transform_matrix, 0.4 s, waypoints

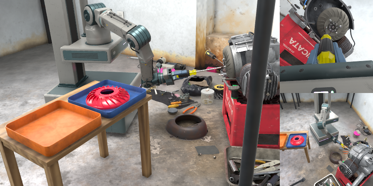R 566 -12 336, 98 12 18, -7 -59 81, 31. Base. Camera 746 -1589 952, -25 87 -42, 97 25 -6
matrix: -0.205 -0.072 0.976 0.566 0.800 -0.586 0.125 -0.012 0.563 0.807 0.178 0.336; gripper: 0.031
base: 0.000 0.000 0.000

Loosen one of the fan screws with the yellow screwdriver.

matrix: -0.215 0.064 0.974 0.560 0.275 -0.954 0.124 -0.013 0.937 0.294 0.188 0.335; gripper: 0.021
